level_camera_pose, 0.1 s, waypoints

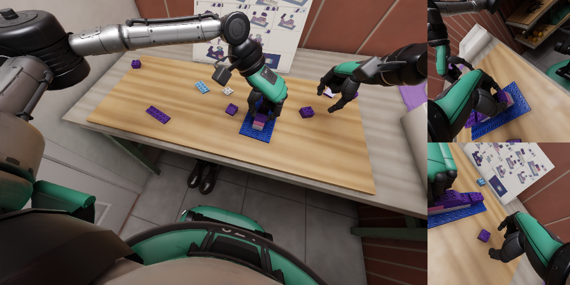R 306 326 313, 0 100 1, -15 -1 99, 32, tips 16 15 124, 15 79 125, 6 43 74, -10 40 66, -22 39 60. L 122 341 274, 2 100 1, -91 1 42, 15, tips 16 -25 124, 15 -66 125, 7 -45 63, -10 -42 56, -22 -42 51. Base. Camera 421, -4 87 49, 100 4 0
R576581328500600501485499599032t500500500i500500500m500500500r500500500l500500500 L531585319502600501409501542015t500500500i500500500m500500500r500500500l500500500 B500500500

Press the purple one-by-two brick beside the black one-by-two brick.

R574583331500600501485499599032t500501500 L531586319502600500409501542001t500489497i502511497m500501501r500499500
